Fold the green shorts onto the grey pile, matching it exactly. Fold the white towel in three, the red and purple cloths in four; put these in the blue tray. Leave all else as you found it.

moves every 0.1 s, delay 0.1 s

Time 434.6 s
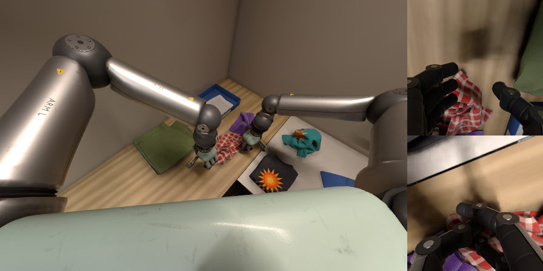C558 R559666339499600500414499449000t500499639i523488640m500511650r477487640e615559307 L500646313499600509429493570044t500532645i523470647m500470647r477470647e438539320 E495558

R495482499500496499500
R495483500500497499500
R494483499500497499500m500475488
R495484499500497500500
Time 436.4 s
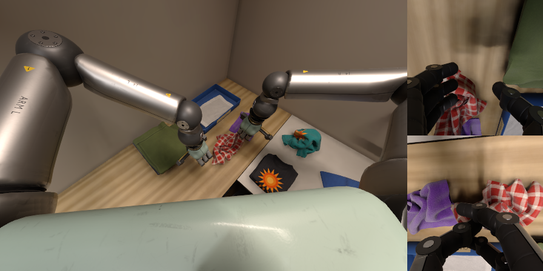C558 R548636341498599515433510426000t500500640i523488640m500512650r477487640e614540309 L493642317510598516431495573044t500532645i523470647m500470647r477470647e421536317 E495558

R486469501507490500500e494476501 L488493505503502495500
R486469501507490500500 L488494504503502496500
R486469501507490500500 L489494504504502496500
R487470501506491500500e497480498 L489493504504502495500
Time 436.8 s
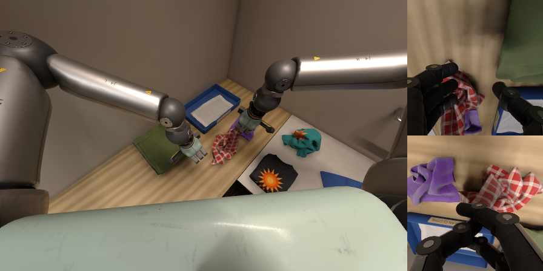C558 R542623342495597525445518418000t500500640i523488640m500512650r477487640e613531308 L488640319517597520433496575044t500532645i523470647m500470647r477470647e410536314 E495558

R487470501506491500500e494474497 L489493505503502495500
R487469501507490500500e496476495 L488494505503502496500
R487470501508491500500e497484496 L490494504503502496500
R488469501509492500500 L492494505503503495500
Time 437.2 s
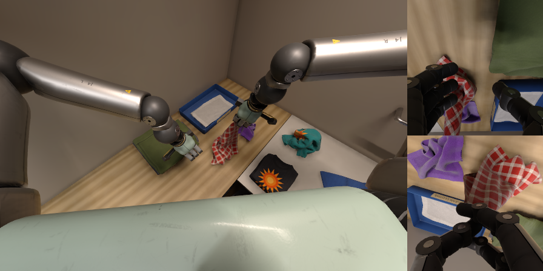C558 R537610343491594534457527414000t500500639i523488640m500512650r477487640e612522306 L484637322524594524435497576044t500532645i523470647m500470647r477470647e399536309 E495558

R488470502509492500500 L493494505503503495500
R488470502509492499500 L493494505503503495500
R488469502509493499500 L494494505502503495500
R488469501509493500500 L493494505502503495500
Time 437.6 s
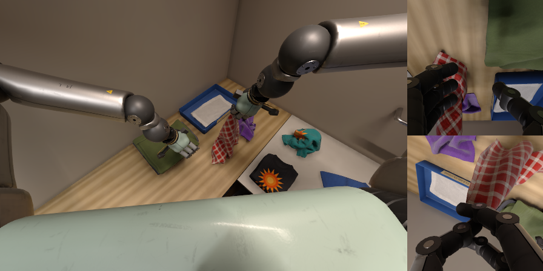C558 R532597344487588545468539414000t500500639i523488640m500512650r477487640e611516305 L481634324532591527439498579044t500532645i523470647m500470647r477470647e389538303 E495558

R488470501509492500500 L493494504502503495500
R488470502510492500500e499487493 L494494504503503496500
R488470502510493500500 L494494505503503496500
R489470502509493500500 L494494505503503495500
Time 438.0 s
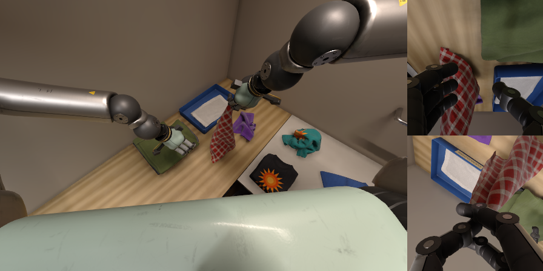C558 R527584346481581555477551417000t500500639i523488640m500512650r477487640e611510302 L478632327539588528442499582044t500532645i523470647m500470647r477470647e381539296 E495558

R489470502509492500500 L493494505502503495500
R489469502510492500500 L493494505502503495500
R489470501509492500500 L494494505503503495500
R489470502509492500500e501492493 L494494505503503496500
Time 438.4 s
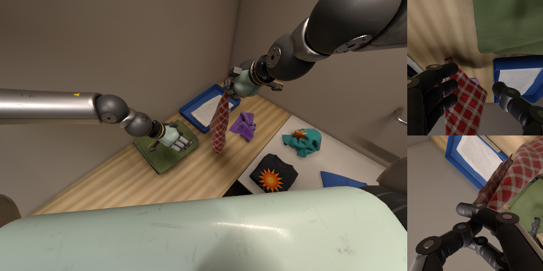C558 R522571347475573563487562423000t500500639i523488640m500512650r477487640e612507299 L476629330547583529446500584044t500532645i523470647m500470647r477470647e374542289 E495558

R489470502510493500500 L494494505503503496500
R490472502509493500500 L494495505503503496500
R493482501505495500500 L496497502502502497500
hold
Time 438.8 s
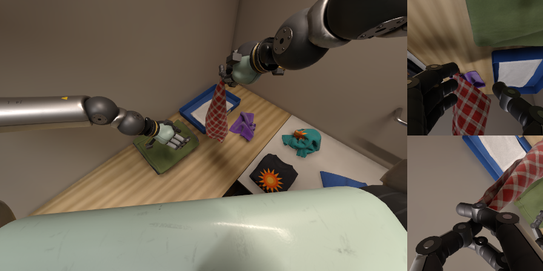C558 R517559348468565569495572430000t500500639i523488640m500512650r477487640e612505296 L473628332553579531450500587044t500532645i523470647m500470647r477470647e370543284 E495558

hold
hold
hold
hold
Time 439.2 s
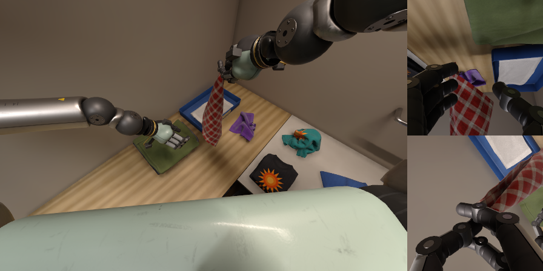C558 R517559349467565569495572431000t500500639i523488640m500512650r477487640e612505296 L473628332553579531450500587044t500532645i523470647m500470647r477470647e369543284 E495558

R501500498 L501499499
hold
hold
hold
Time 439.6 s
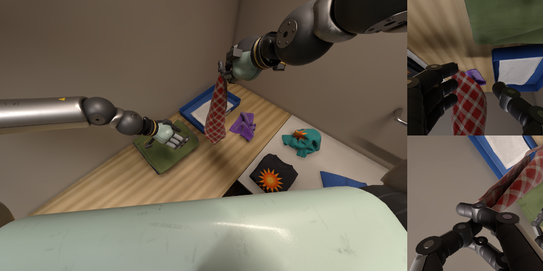C558 R517559349467564569495572431000t500500639i523488640m500512650r477487640e613505296 L473627332553579531450500587044t500532645i523470647m500470647r477470647e370543284 E495558

hold
hold
hold
hold
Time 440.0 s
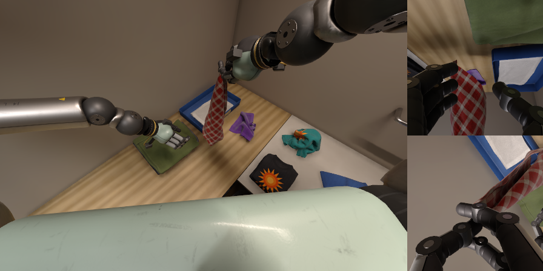C558 R517559349467565569495572431000t500500639i523488640m500512650r477487640e613505296 L473627332553579531450500587044t500532645i523470647m500470647r477470647e370543284 E495558

hold
hold
hold
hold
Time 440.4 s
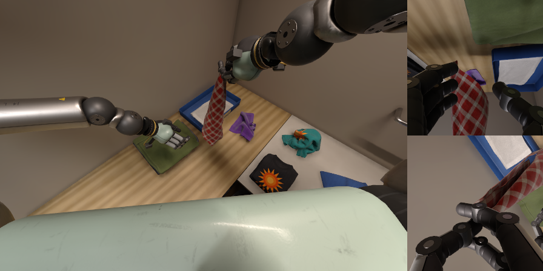C558 R517559349467565569495572431000t500500639i523488640m500512650r477487640e613505296 L473627332553579531450500587044t500532645i523470647m500470647r477470647e370543284 E495558

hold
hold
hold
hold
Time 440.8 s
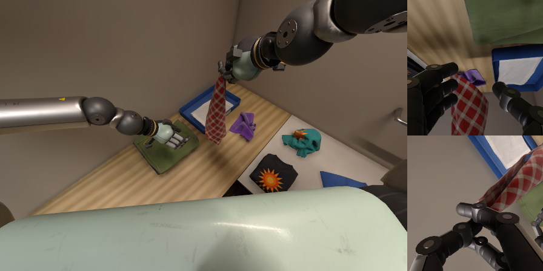C558 R517559349467565569495572431000t500500639i523488640m500512650r477487640e613505296 L473627332553579531450500587044t500532645i523470647m500470647r477470647e369543284 E495558

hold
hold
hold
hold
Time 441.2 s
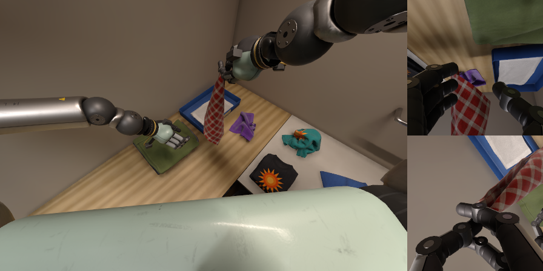C558 R517559349467565569495572431000t500500639i523488640m500512650r477487640e613505296 L473627332553579531450500587044t500532645i523470647m500470647r477470647e369543284 E495558

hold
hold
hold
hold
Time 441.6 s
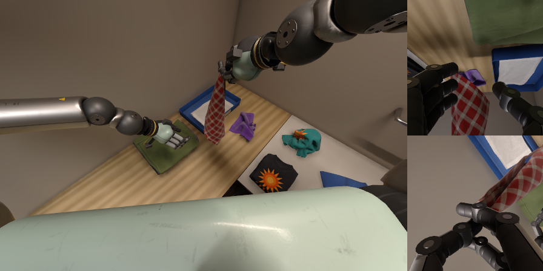C558 R517559349467565569495572431000t500500639i523488640m500512650r477487640e613505296 L473627332553579531450500587044t500532645i523470647m500470647r477470647e369543284 E495558

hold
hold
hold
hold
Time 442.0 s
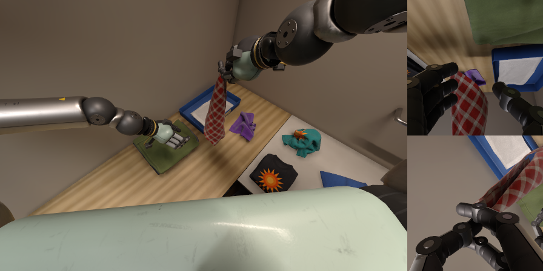C558 R517559349467565569495572431000t500500639i523488640m500512650r477487640e613505296 L473627332553579531450500587044t500532645i523470647m500470647r477470647e369543284 E495558

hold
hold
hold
B499500501
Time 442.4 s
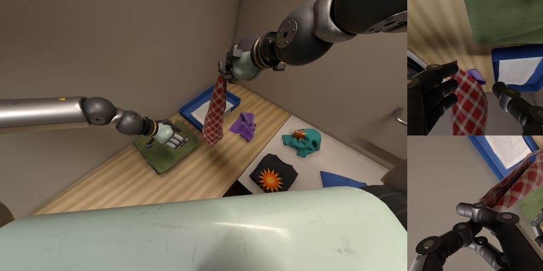C558 R517559349467565569495572431000t500500639i523488640m500512650r477487640e613505296 L473627332553579531450500587044t500532645i523470647m500470647r477470647e369543284 E495558

B496503508
L500499499 B491506520
B485510532
B479514544
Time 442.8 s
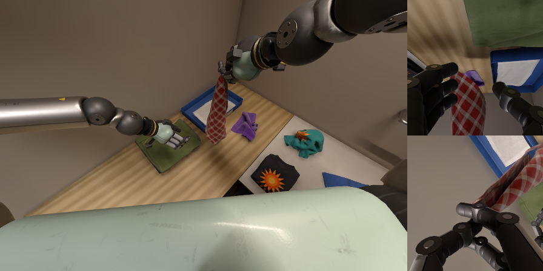C558 R517559348467565569495572430000t500500639i523488640m500512650r477487640e610505296 L473628332553579531450500587044t500532645i523470647m500470647r477470647e367543280 E495558

B474517554
B470519562
B467520569
B465521574
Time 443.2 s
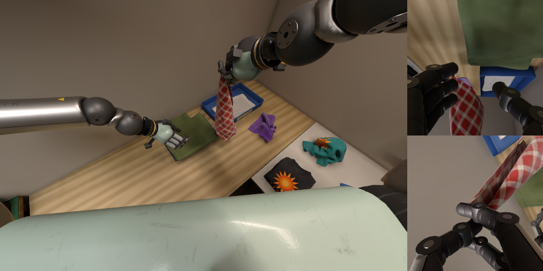C558 R517559348467565569495572431000t500500639i523488640m500512650r477487640e610505297 L473627332553579531450500587044t500532645i523470647m500470647r477470647e367543278 E495558

B464522576
B463522577
B464522574
B466521571
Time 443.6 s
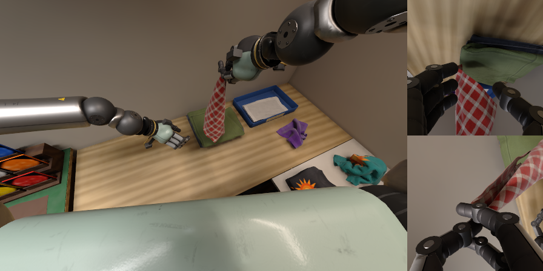C558 R517559348467565569495572431000t500500639i523488640m500512650r477487640e610505297 L473627332553579531450500587044t500532645i523470647m500470647r477470647e367543278 E495558

B469519566
B472517559
B477515549
B482512538
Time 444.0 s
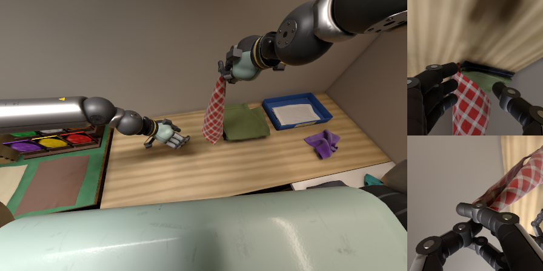C558 R517559349467565569495572431000t500500639i523488640m500512650r477487640e611505297 L473627333553579531450500587044t500532645i523470647m500470647r477470647e369543281 E495558

B487508527
B493504515
hold
hold
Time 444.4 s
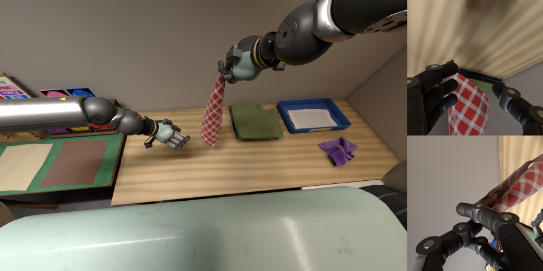C558 R517559349467564569495572431000t500500639i523488640m500512650r477487640e614505297 L474627333553579531450500587044t500532645i523470647m500470647r477470647e370543285 E495558

hold
hold
R499498496501500500500
hold
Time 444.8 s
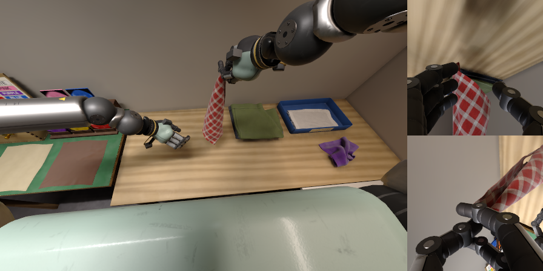C558 R517559348467564569495572431000t500500639i523488640m500512650r477487640e612505296 L473627332553579531450500587044t500532645i523470647m500470647r477470647e369543283 E495558

hold
hold
hold
R500499499
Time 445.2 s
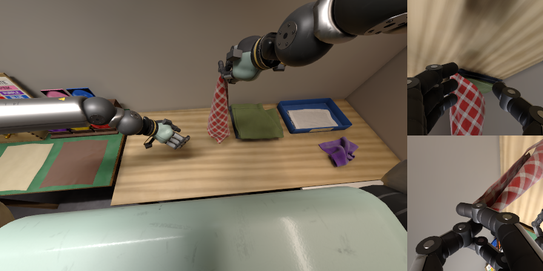C558 R517559349467564569495572431000t500500639i523488640m500512650r477487640e613505296 L473627332553579531450500587044t500532645i523470647m500470647r477470647e370543284 E495558

R500499498
R500499499501499498500
R499499502502494493500 L499499500
R498499506504490489500 L498499501
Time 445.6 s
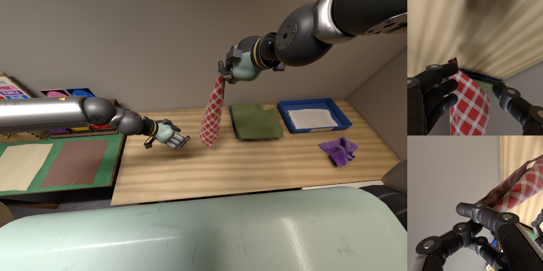C558 R517559349468564569498573432000t500500639i523488640m500512650r477487640e612505297 L473627332553579531450500587044t500532645i523470647m500470647r477470647e369543284 E495558

R498500507504488487500 L498499502500499500500
R498500507504488487500 L498499501
R498500506505488487500 L498499501
R498499506505488487500 L498499501
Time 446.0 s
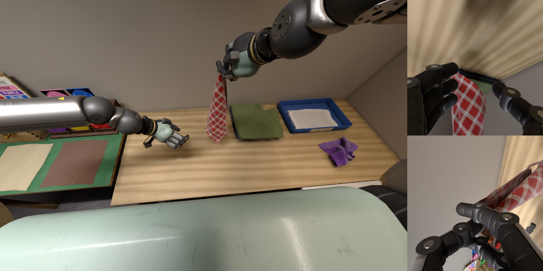C558 R516559352468566568524575438000t500500639i523488640m500512650r477487640e611505298 L472627333553579531449500586044t500532645i523470647m500470647r477470647e369543283 E495558

R498499506505489486500 L499499501501499500500
R498500507505489486500 L499499501
R498500507504488487500 L498500500
R498499507504488487500e495496502 L498500501
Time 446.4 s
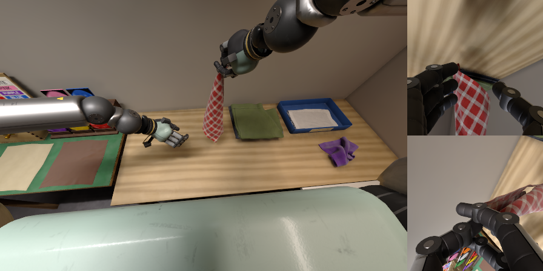C558 R515559356470568567549571450000t500500639i523488640m500512650r477487640e608505300 L471627334553579532449499586044t500532645i523470647m500470647r477470647e369544283 E495558

R499500506505488487500 L498499501500499500500
R498499506505489487500 L498499501
R498500506504489486500 L498499501
R498500506504488486500 L498499501
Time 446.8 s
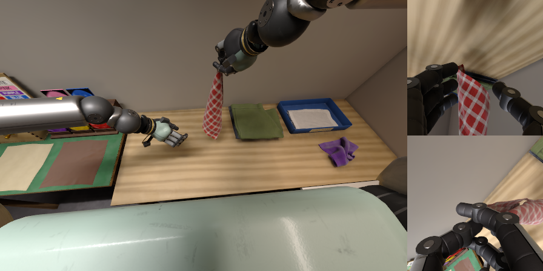C558 R514560359472569566570562464000t500500639i523488640m500512650r477487640e605502301 L470627335552579533448499585044t500532645i523470647m500470647r477470647e368544282 E495558

R498500506505488487500 L498499501500499500500
R498499507505489487500 L499499501
R499499507504488487500 L499499501
R499499506504488487500 L498499501
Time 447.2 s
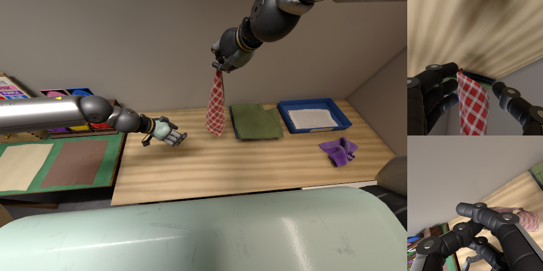C558 R513560362475570566586547482000t500500639i523488640m500512650r477487640e602502303 L470627336552579533447499585044t500532645i523470647m500470647r477470647e368544282 E495558

R498500505504488488500 L498499501500499500500
R498500505503489488500 L498500501500498500500
R498500505503489488500e493496502 L499500501500497500500
R498499505503488488500e494496501 L499499501
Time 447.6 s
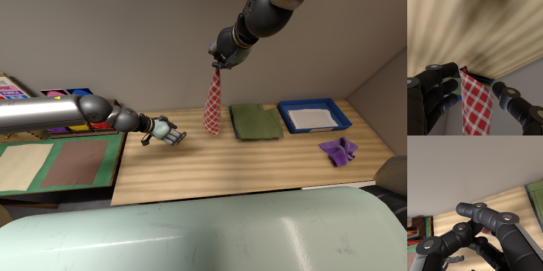C558 R512560365477572565595531500000t500500639i523488640m500512650r477487640e599500304 L469627337551579534445499584044t500532645i523470647m500470647r477470647e368544282 E495558

R498499505502488489500e495498502 L499499500500498500500
R498500504502488489500 L498499500500498500500
R498500505503488488500 L498499500500498500500
R498500505503488488500 L498499501500498500500
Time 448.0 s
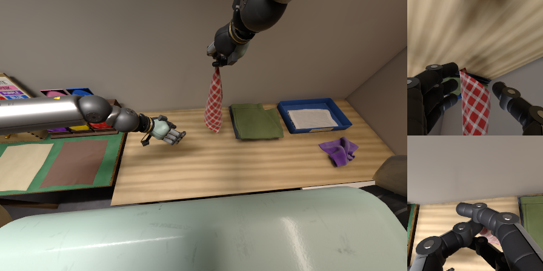C558 R511561368478573564597513519000t500500639i523488640m500512650r477487640e597499304 L468627337551579535443500582044t500532645i523470647m500470647r477470647e368544281 E495558

R498499505503488488500 L499499501500498500500
R498499505502488489500 L499500501500498500500
R498499505502488489500m500474488 L499500501500498500500
R498500505503488488500 L498499501500498500500
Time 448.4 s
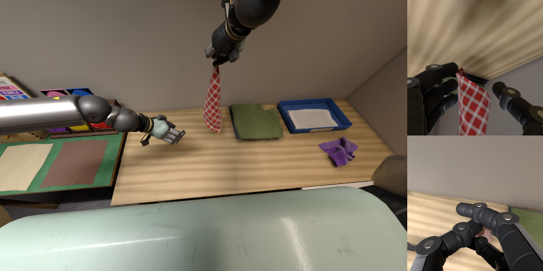C558 R510561371479575563593495536000t500501639i523488640m500512650r477487640e594498305 L467627338549579537440500580044t500532645i523470647m500470647r477470647e368544281 E495558

R498500505503488488500 L498499500500498500500
R499500505503488488500 L499499500500498500500
R499499504503488489500 L499499501500498500500
R498499504503488489500 L499499501500498500500
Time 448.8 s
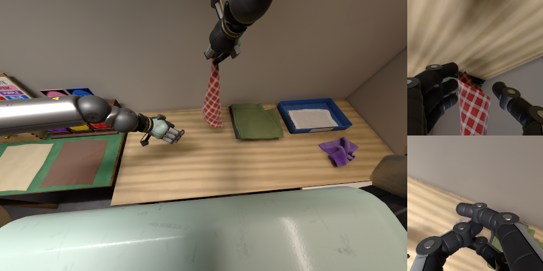C558 R509561373482576562582477552000t500501639i523488640m500512650r477487640e591497306 L466627339549579538438500579044t500532645i523470647m500470647r477470647e368544281 E495558

R498500505502488488500 L498499501500498500500
R498500505502490489500 L498499500500498500500
R499499502502494494500e494496500 L499499500
hold
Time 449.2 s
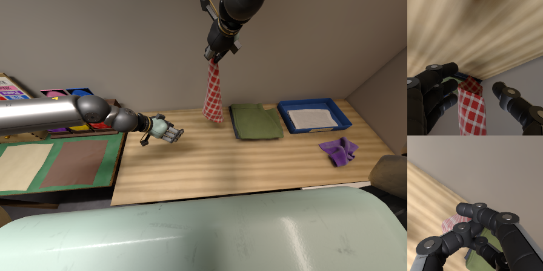C558 R508561376484577562568463563000t500501639i523488640m500512650r477487640e588495306 L465627340547579539436500577044t500532645i523470647m500470647r477470647e367544280 E495558

hold
hold
hold
hold
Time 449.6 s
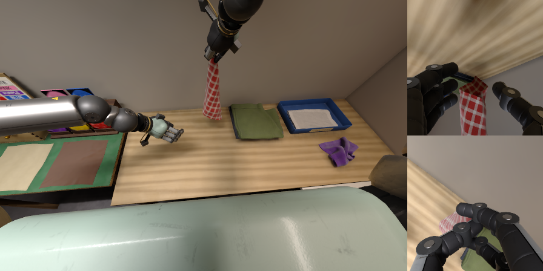C558 R508561376484576562568463563000t500501639i523488640m500512650r477487640e588495306 L465627340547579539436500577044t500532645i523470647m500470647r477470647e367544280 E495558

hold
hold
hold
hold
